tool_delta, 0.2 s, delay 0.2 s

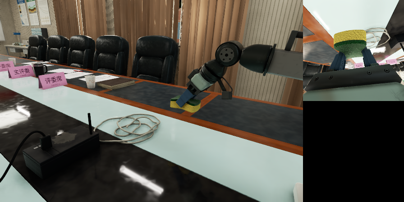R 122 214 621, -47 79 38, -61 2 -79, 46. Camera 359, 0 33 94, 100 -1 0

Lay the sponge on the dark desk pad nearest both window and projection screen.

R536408489502500503498
